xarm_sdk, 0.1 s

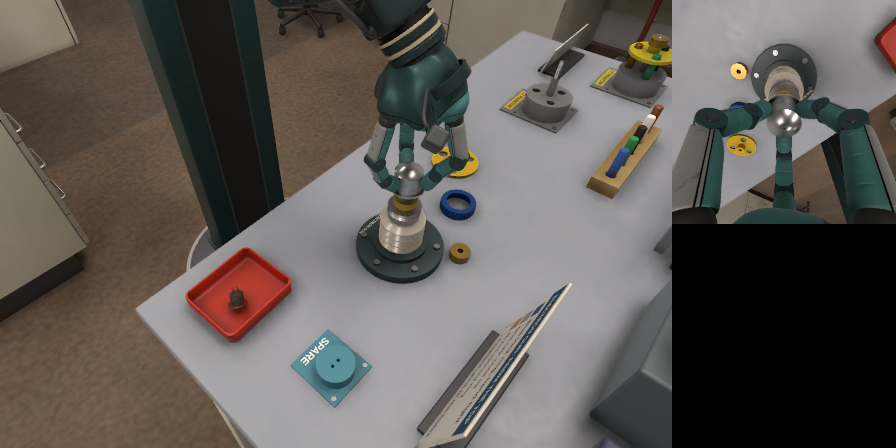R 558 -40 148, 0 0 -100, -92 -38 0, 31, tips 0 -23 152, 20 12 152, -22 12 152. Base. Camera 831 -360 516, -53 40 -74, 62 79 -2
arm.set_servo_cartesian([557.9, -40.0, 148.3, 179.9, 0.1, -67.6])
arm.set_gripper_position(178)
arm.move_thumb(0.0, -23.1, 152.2)
arm.move_index(20.2, 11.7, 152.4)
arm.move_middle(-21.5, 12.4, 152.4)
base.move(0.0, 0.0, 0.0)

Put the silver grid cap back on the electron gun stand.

arm.set_servo_cartesian([557.9, -40.0, 143.5, 179.9, 0.1, -67.6])
arm.set_gripper_position(93)
arm.move_thumb(0.0, -15.9, 149.3)
arm.move_index(11.0, 6.1, 148.4)
arm.move_middle(-12.2, 6.8, 148.5)
base.move(0.1, 0.0, 0.0)
